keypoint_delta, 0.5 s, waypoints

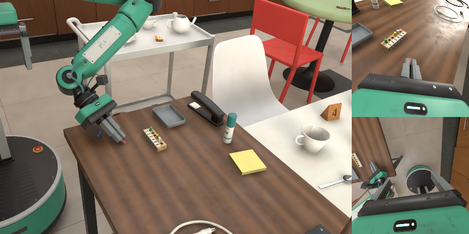R -335 328 581, 0 100 0, -85 0 -53, 110. L -112 591 707, 71 58 -41, -50 0 -87, 5. Camera 1386, 5 58 81, 100 -8 0

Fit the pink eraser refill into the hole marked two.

R500500500500500500500500500 L534431488476545537466546530
